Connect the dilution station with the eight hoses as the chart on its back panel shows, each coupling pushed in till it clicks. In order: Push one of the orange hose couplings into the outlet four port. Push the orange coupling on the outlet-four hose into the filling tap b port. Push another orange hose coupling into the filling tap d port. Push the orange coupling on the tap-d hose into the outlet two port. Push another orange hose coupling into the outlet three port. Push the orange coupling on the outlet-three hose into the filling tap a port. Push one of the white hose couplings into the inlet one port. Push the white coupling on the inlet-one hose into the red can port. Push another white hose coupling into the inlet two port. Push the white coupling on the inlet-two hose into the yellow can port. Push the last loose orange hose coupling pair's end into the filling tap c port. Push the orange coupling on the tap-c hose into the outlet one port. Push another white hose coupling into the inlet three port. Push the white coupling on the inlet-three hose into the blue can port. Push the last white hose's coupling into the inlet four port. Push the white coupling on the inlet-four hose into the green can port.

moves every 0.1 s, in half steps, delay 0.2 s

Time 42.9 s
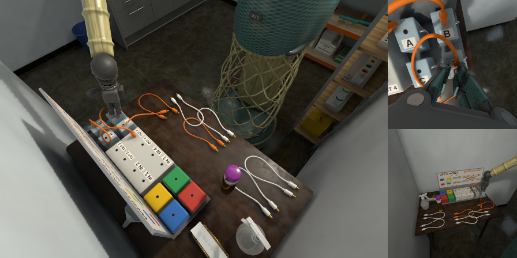C560 R405675378479598495474500597015e419542474

R498502499
hold
hold
hold
hold
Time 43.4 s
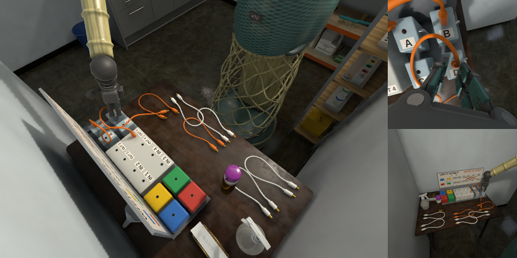C560 R405676378479598495474499597027e419543474

R515498504500500500507
R528498507
R532494508
R528488507
R521470506
R510446503
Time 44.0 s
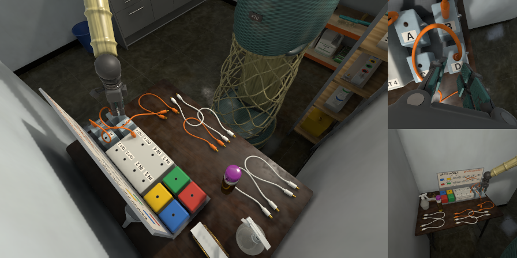C560 R410675379479598495474499597034e420540475

R509416502
R512398502501498498500
R519398502502492488500
R529420505503484474500
R541472513504476463500
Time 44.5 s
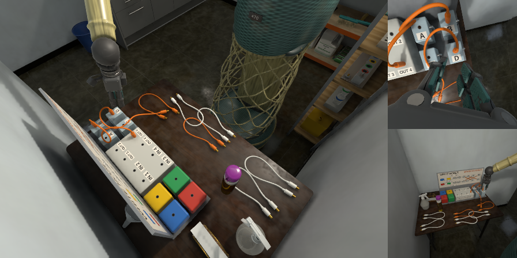C560 R414655380480598495473500596034e422530485

R554524515508470455500
R562550516510470452500
R562556516513470452500
R560556518516472451500
R560558518519472451500
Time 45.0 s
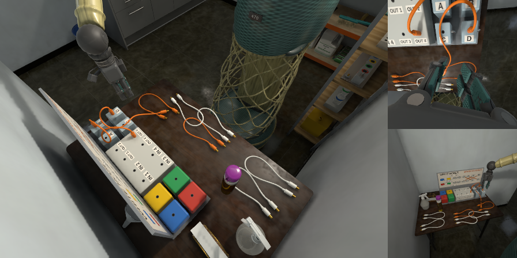C560 R427654384517598501452508587034e414546491

R560560518522474453500e490576446
R559566519525474456500e497574433
R553576517524476460500
R543584514525480466500
R527574508516488480500
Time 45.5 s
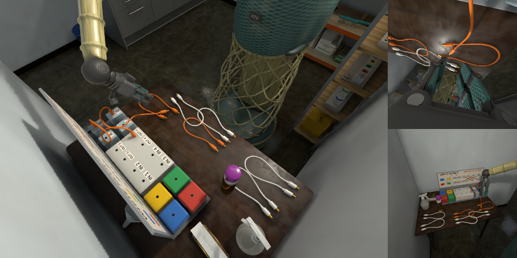C560 R443671389553580528436516575034e411567476

R510554503
R503526502
R502508501
hold
hold
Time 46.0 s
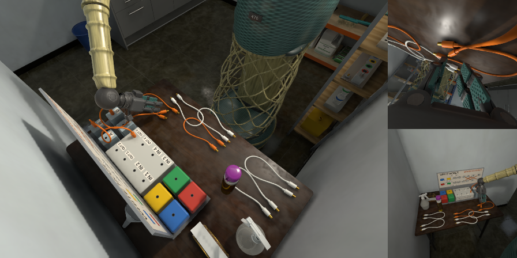C560 R447685391560570539433517572034e412578469

hold
hold
hold
R521514506495498506500
R537530514490498510500
R530536514491498508500
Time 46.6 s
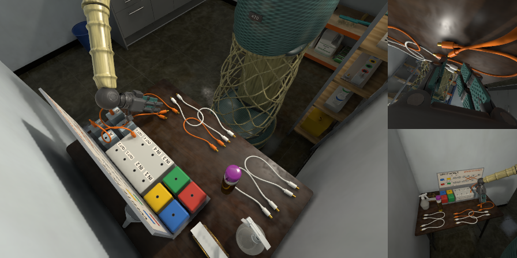C560 R447685391559571539433517572034e412578469

R514534508e501506496
R504528501
R501518498
hold
R502500501
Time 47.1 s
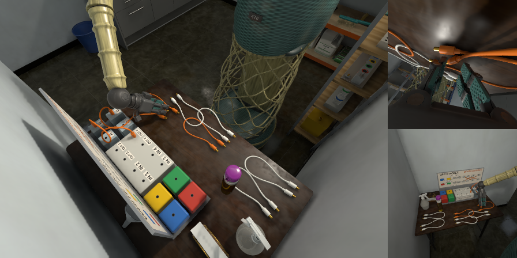C560 R453694393555575536431517570034e412580469

R502502501500500500466
hold
hold
hold
hold
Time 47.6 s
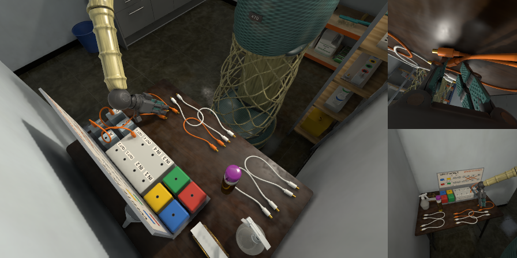C560 R453695393555575536431517570018e412580469

hold
hold
hold
hold
hold
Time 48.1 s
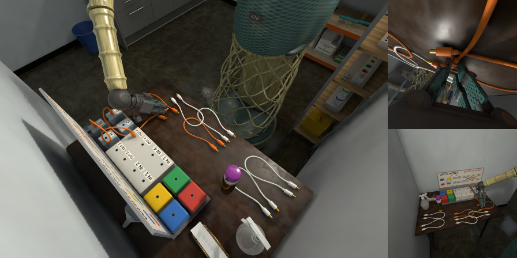C560 R453695393556575536431517570015e412580469

hold
R500500500500500500510
R500500500500500500508
hold
hold
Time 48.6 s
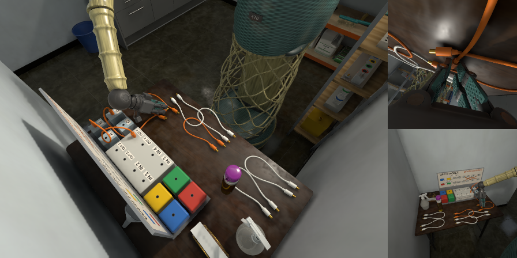C560 R453695393556575536431517570020e412580469

hold
hold
R504498501
R506500502
hold
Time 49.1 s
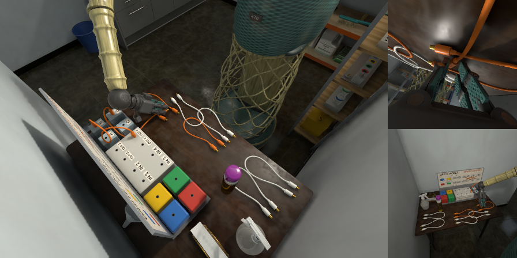C560 R453695393556575536431517570023e412580469

hold
R502500501500500500477
hold
hold
hold
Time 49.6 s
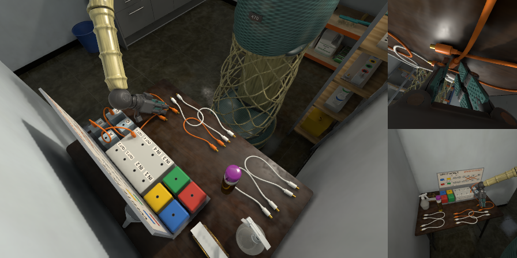C560 R453695394556575536431517570016e412580469

hold
hold
hold
hold
hold
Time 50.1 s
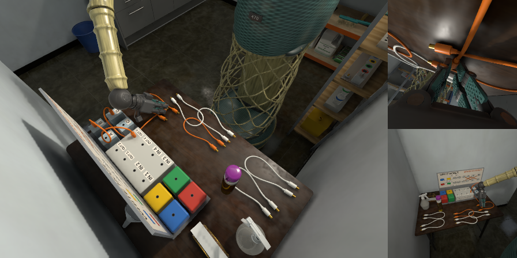C560 R453695394556575536431517570015e412580469

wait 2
R500472497498500503500
R498442493494500508500
R486420473483500517500
R472416449473500527500
R459422429466500537500e510416516
R454434420463502540500e515420507
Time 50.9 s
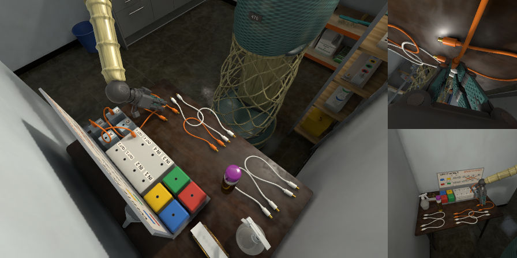C560 R451682390548583529429517569015e412567475

R453438418462502541500e518422507
R454438423459504544500e522422505
R456436424460504547500
R456436424460506547500
R456442421461506546500
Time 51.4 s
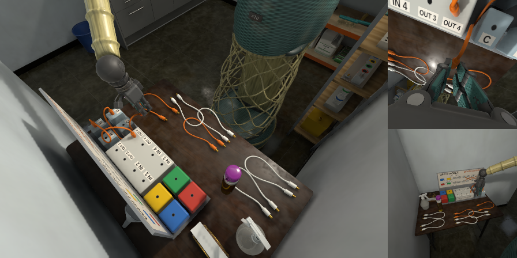C560 R438664369513599496425513565015e417546475

R453450418463508547500
R448470415464508545500
R449490413465508544500
R458528431469508539500e531504423
R472562452471508536500e511542429
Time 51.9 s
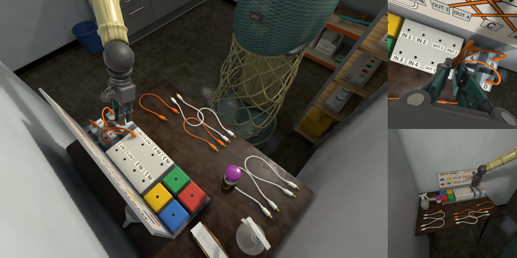C560 R425652347471588463426504567015e428532464

R486574473479506527500
R496566489489502514500
R500546500495500506500
R502522501
hold
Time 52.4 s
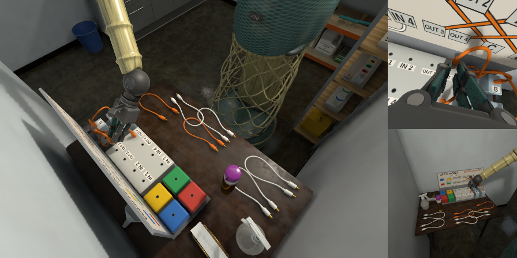C560 R420666337451572451429500570015e428543452

hold
hold
hold
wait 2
R499512502511500493500
R499524502518500487500
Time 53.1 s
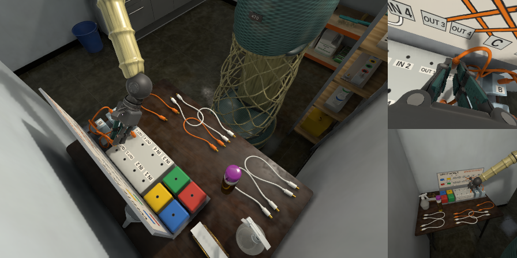C560 R420668337450571450429500570015e427544451

R498522496514500488500
R498516496
R497508498
hold
hold
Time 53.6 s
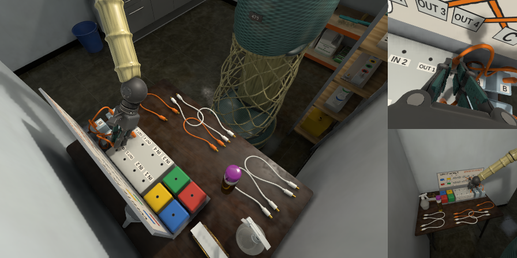C560 R419673337456579457429498570015e430543447

hold
hold
R498502499
R495506496
R495508493
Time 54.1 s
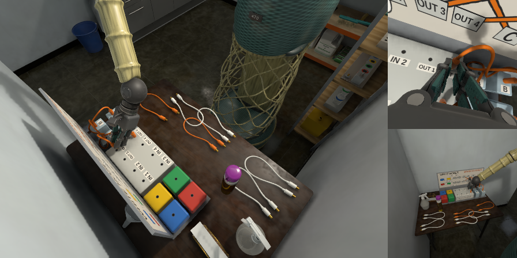C560 R419673337456579457429498570015e430543446

R495508493
R498508496
R500506500
hold
R502504501
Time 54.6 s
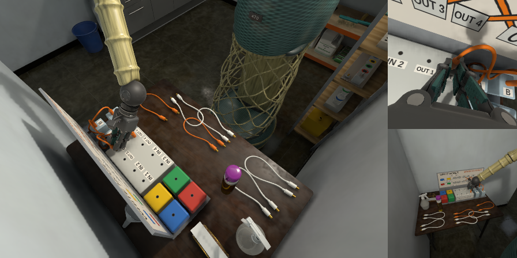C560 R418675335455578457429498570015e430545445

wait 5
R502492501
R502482501
R505478507500502500500
R510484510e498490512
R506498505e496502505
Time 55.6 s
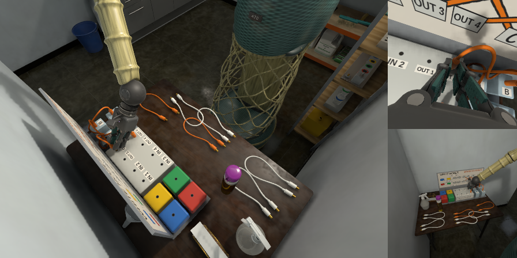C560 R418672336456579457429498570015e431542446

R498510499e498508496
Re498508496
R498504499
hold
R500498500
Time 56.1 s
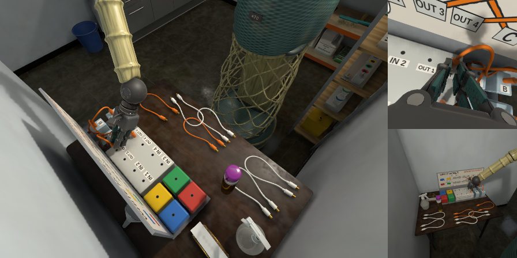C560 R419673336455579457429498571015e430543447

hold
hold
R498502496
R498506493502498501500
R496510492
R496510492
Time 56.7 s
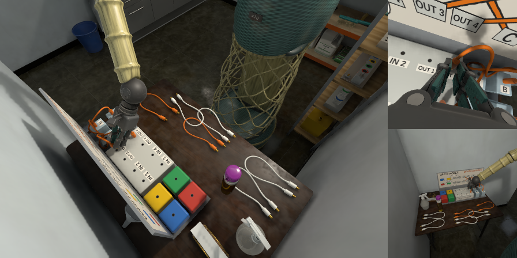C560 R418673336455579457429498571015e431544446

R498508496
R500506500
hold
hold
hold
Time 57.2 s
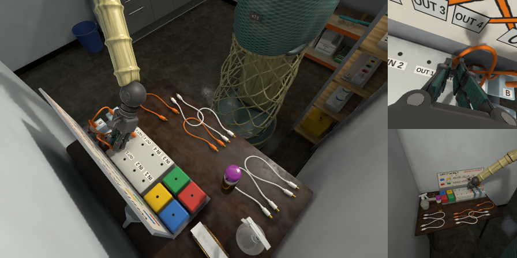C560 R418675335455578457429497570015e431545445

R500492500
R502482501
R510478510
R518484519
R512498514
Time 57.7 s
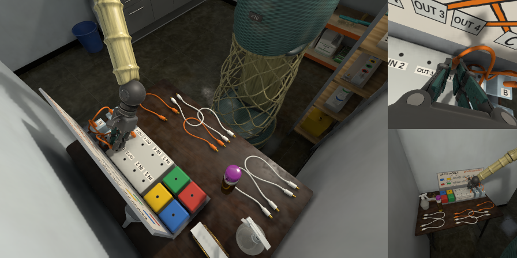C560 R418672336455579457429497570015e431542446

R502510501
R498510496
R500504497500502500500
R500498500
hold
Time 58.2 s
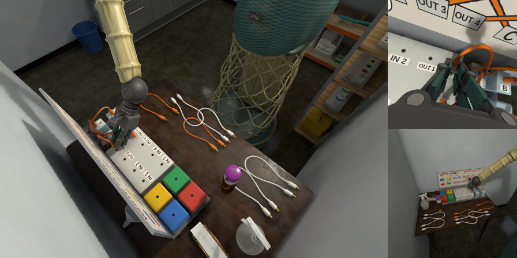C560 R420673337455579458429497570015e431542446

hold
R498502499
R498504496
R497508495498498499500
R495510493e493514502
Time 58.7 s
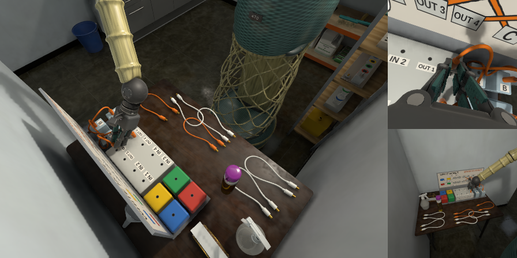C560 R419673337455579458429497571015e431543446

R497508495e496514499
R498506499e498506499
R500506500e498506499
Re498504499
hold
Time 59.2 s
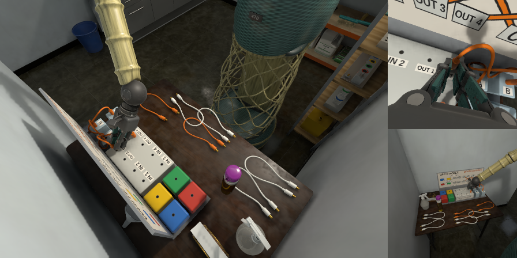C560 R419674336455578457429498570015e430545446

hold
R500506500504500498500
R500506503512502489500
R503506505522502479500e514486488
R503504505528502474500e498506499
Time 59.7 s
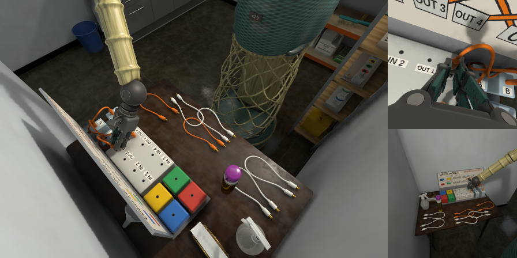C560 R418674336458581460429498570015e432543445

R503504502528500471500
R500502503528500471500
R502502501528500471500
R502502501528500471500
R502504501527500473500
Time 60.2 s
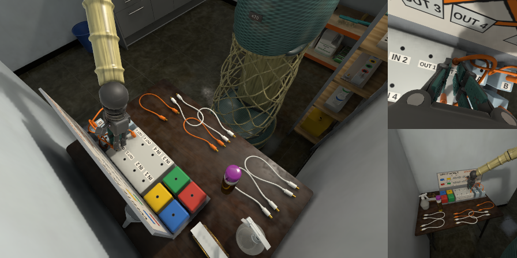C560 R419672336479596482429497570015e429548445

R502512504514500486500
R503524505500500500500
R503532505495500506500
R502536507498500503500
R501538506500500500500
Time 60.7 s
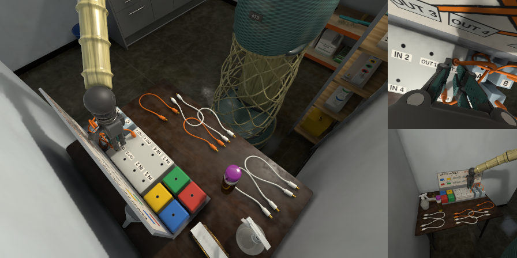C560 R419672336485598488429498570015e428552445

R501540506501500498500
hold
hold
hold
R501518506505500497500
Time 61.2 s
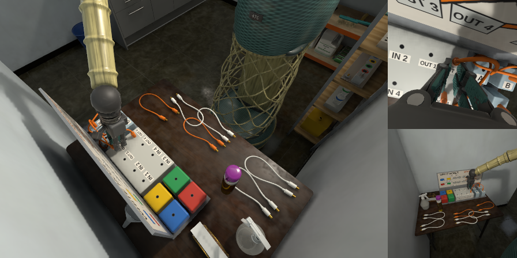C560 R419674336482597485429498570015e428551445

R502506504
R500494503
R502480501
R501470498
R502470497
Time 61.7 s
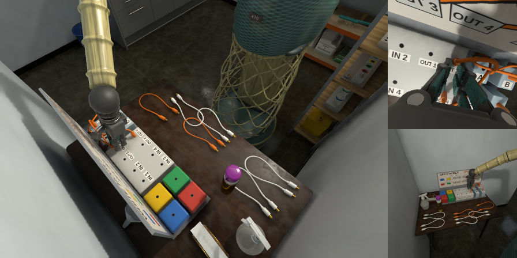C560 R418672336484598487429498570015e428551446

R501482498
hold
hold
hold
R501500498
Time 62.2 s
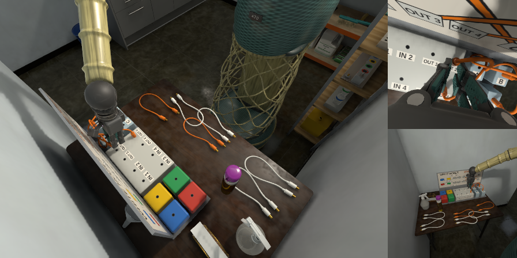C560 R419668336484598487429498570015e428549447

hold
hold
hold
R503506505491500505500
R505512509482500513500
R508514512476500517500e515460504
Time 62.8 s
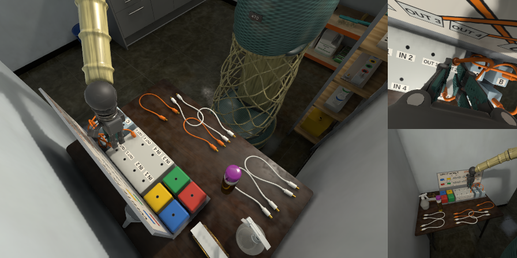C560 R419669336482597484429498570015e428548447

R510512510479500514500
R505514504488500508500
R500514497
R498512496
hold
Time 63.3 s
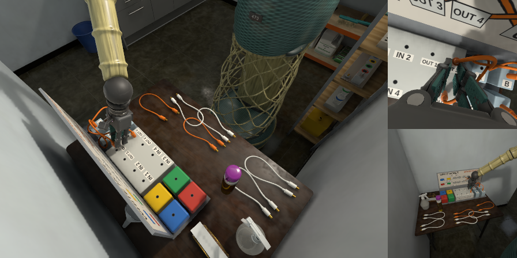C560 R420672337473592471429501570015e431542447

hold
hold
hold
R497502498
R497504495
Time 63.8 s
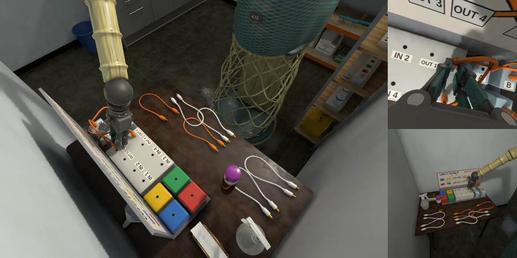C560 R420673337473592471429501570015e431543446

R496508492
R496508492
R497508495499500502500
R500508500
hold
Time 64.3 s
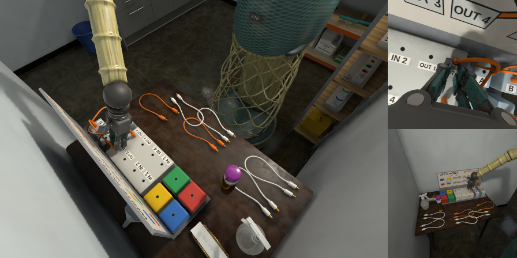C560 R419675335472592471429501570015e431545445

hold
hold
R500502500509500492500
R500502500517500483500
R502502501520500478500
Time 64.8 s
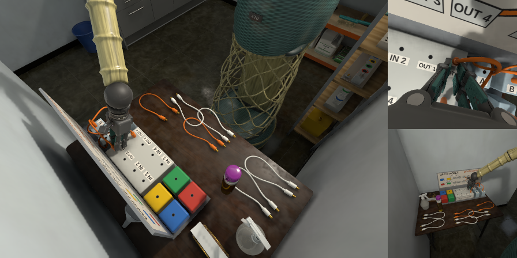C560 R419675336474592473429501570015e430546445

R503500502522500479500
R503500502522498479500
R506502502521498481500
R505510504510500490500
R506520505499500502500
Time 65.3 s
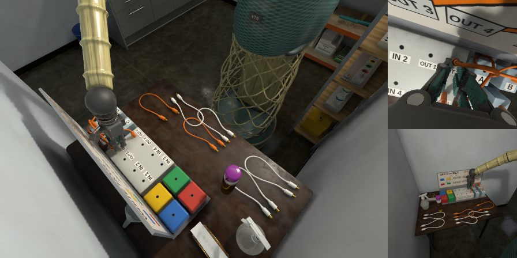C560 R418674335491599490429501570015e427555445

R505522507495500503500
R503522505496500502500
R502522504498500503500
R500522503499500502500
hold
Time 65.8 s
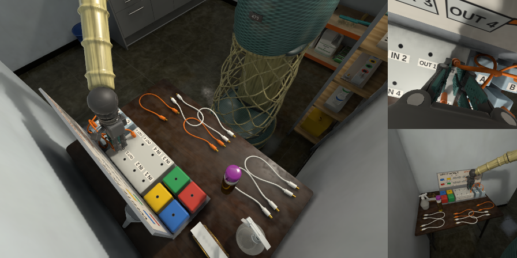C560 R419676336486598484429501570015e427553446

hold
Re503506490
R500520503503500500500
R500522503
R500524503
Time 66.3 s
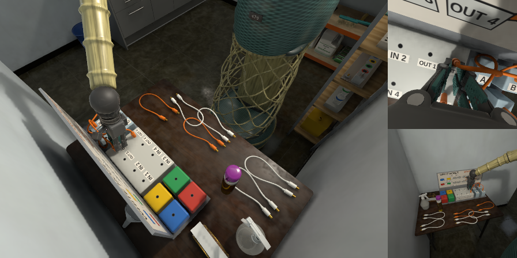C560 R419676336485597483429501570015e428552445

R500524503
R500520503
R500522503
hold
hold
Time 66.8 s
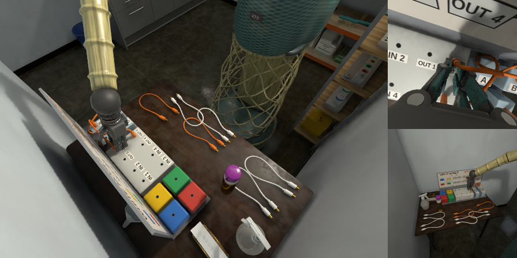C560 R419677336485598484429501570015e428553444

R500514503
R500506503501500498512
hold
hold
R500504503
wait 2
